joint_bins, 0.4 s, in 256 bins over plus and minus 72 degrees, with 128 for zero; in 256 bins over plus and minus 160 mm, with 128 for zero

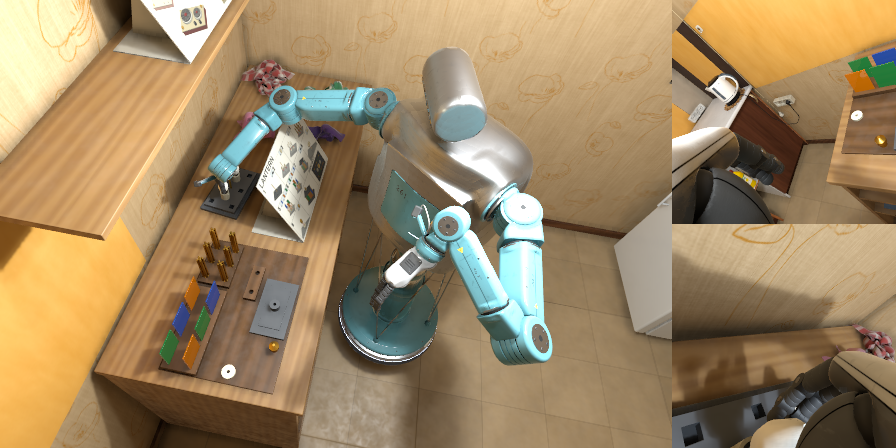R joints 68 60 -87 68 55 -89 130, 435 -575 94, 0 0 -100, -41 -91 0, 29, tips 16 23 125, 24 67 125, 6 68 126. L joints 84 44 -51 140 69 -115 80, 376 171 387, 0 0 -100, -100 0 0, 96, tips 15 12 123, 21 -106 124, 4 -106 125. Torso joints 378. Base. Camera 807 391 1271, -41 -41 -82, -77 63 7

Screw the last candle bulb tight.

125 142 125 151 113 149 105 103 127 123 128 128 132 128 128 132 128 128 128 128 128 128 128 128 255 128 128 128 128 128 128 128 128 128 128 128 128 128
